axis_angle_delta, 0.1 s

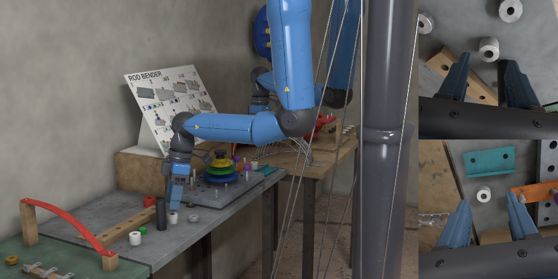R 413 -272 137, 0 0 -100, -11 99 0, 46. L 374 283 62, 13 16 -98, -77 63 0, 46. Base. Camera -472 1233 546, 58 -78 -23, -80 -59 -2

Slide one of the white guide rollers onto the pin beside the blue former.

right position: 0.0 0.0 0.0
left position: 0.0 0.0 -1.7; rotation: -0.02 0.10 0.99 0.5
base: 0.0 0.0 0.0
